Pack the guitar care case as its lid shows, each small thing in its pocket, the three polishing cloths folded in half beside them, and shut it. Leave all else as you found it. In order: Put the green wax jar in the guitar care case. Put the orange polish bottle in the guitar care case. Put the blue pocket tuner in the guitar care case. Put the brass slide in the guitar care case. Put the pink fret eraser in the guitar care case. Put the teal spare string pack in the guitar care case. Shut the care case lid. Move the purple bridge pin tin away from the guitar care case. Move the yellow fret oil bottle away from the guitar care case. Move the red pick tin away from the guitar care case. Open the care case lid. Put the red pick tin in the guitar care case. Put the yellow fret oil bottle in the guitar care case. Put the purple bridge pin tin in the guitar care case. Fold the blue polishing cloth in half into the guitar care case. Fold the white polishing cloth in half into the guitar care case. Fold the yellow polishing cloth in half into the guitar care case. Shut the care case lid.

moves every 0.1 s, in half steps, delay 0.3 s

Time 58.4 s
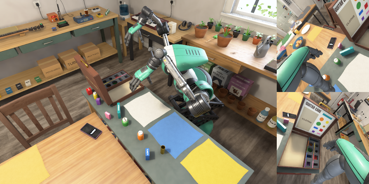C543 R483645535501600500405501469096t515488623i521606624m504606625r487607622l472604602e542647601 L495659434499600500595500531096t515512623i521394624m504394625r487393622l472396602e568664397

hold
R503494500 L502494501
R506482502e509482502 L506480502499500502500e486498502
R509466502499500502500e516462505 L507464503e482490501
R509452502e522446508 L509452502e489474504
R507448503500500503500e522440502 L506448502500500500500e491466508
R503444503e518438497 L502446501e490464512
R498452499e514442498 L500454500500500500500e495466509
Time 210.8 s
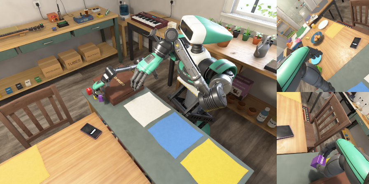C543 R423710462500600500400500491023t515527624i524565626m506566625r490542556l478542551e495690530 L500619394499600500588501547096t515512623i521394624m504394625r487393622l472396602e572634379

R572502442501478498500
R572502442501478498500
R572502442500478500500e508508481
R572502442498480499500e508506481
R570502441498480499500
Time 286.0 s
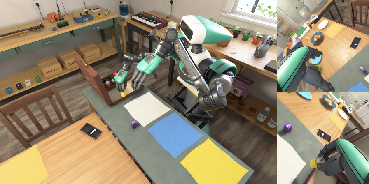C543 R460697472500600500441500419013t515531625i524559626m506560625r490543556l478542550e499690561 L501619394499600500588501547096t515512623i521394624m504394625r487393622l472396602e572634379

R444500573502484501500
R443500575500484500500
R443500575501486498500
R443502575500486500500
R441502573502486501500
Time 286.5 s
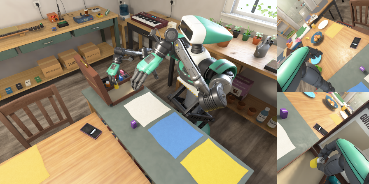C543 R445697492499600500453500412013t515531625i524559626m506560625r490543556l478542550e502686571 L500619394499600500588501547096t515512623i521394624m504394625r487393622l472396602e572634379

R444500573502484501500
R444500573500484500500
R445502571500486500500
R446506567502486501500
R454518558502488501500t501514496
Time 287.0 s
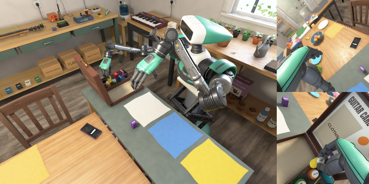C543 R430697510500600500464500407013t515531625i524559626m506560625r490543556l478542550e501682573 L500619394499600500588501547096t515512623i521394624m504394625r487393622l472396602e572634379

R464536545502490501500
R475546531502494501500
R486548517
R495540506500498500500t502512497i499491497m500496498
R500528503t501510497i499492497m500497498
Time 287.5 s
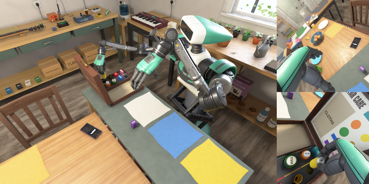C543 R416703527500600500476500403013t515531625i524559626m506560625r490543556l478542550e496678568 L500619394499600500588501547096t515512623i521394624m504394625r487393622l472396602e572634379

R502514501
hold
R500500500t502511497i498493498
hold
hold
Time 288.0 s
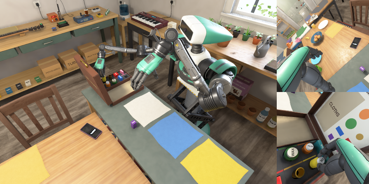C543 R415711529500600500477500403014t514531625i525558626m506561625r490543556l478542550e497680567 L500619394499600500588501547096t515512623i521394624m504394625r487393622l472396602e572634379

R500500500
R499502502
hold
R500502503
R500506503
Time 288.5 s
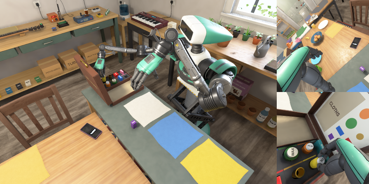C543 R415712529500600500477500403014t514531625i524559626m506561625r490543556l478542550e497680567 L500619394499600500588501547096t515512623i521394624m504394625r487393622l472396602e572634379

R499508502
R500510500
R500510500
R500510500
R500508500
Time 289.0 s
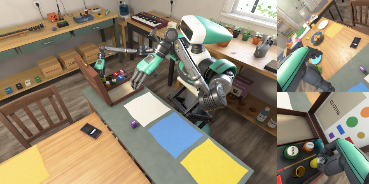C543 R415713529500600500477500403014t514531624i524559626m506561625r490543556l478542550e497681567 L500619394499600500588501547096t515512623i521394624m504394625r487393622l472396602e572634379

R500508500
R500508500t503511497m500497499
R500510500
R501510498
R503510500
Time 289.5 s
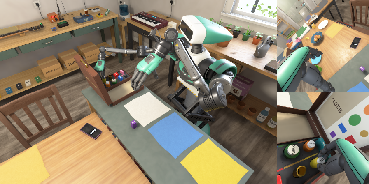C543 R415716529500600500477500403014t514531625i524559626m506561625r490543556l478542550e497681567 L500619394499600500588501547096t515512623i521394624m504394625r487393622l472396602e572634379

R502510501
R500510500
R500508500t502512497i498492497m500496499
R500506500i498491497
hold
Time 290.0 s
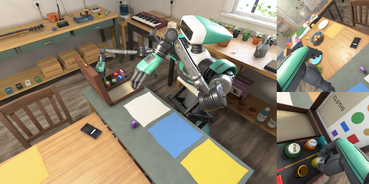C543 R415719529500600500477500403014t515531624i524559626m506561625r490543556l478542550e498682567 L500619394499600500588501547096t515512623i521394624m504394625r487393622l472396602e572634379

Rt503513497
hold
Rt503514496
R500502500t501507498i499496498m500498499
Rt499500500i500499500m500499500
